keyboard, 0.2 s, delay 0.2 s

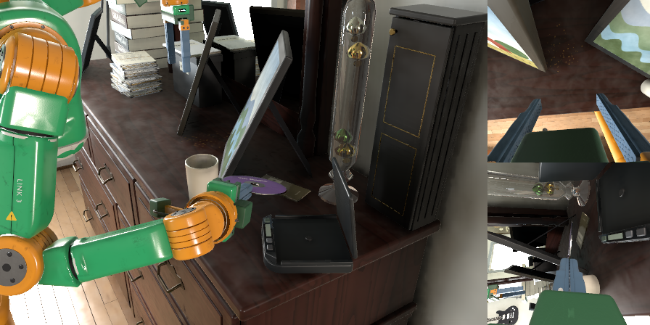R 2 388 632, 30 30 91, -14 95 -27, 0. L -160 280 1058, 0 100 0, 51 0 -86, 80. Camera 509, 0 47 89, 100 0 0

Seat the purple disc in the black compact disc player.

R> d21 f5 s10 k3 e5 j1
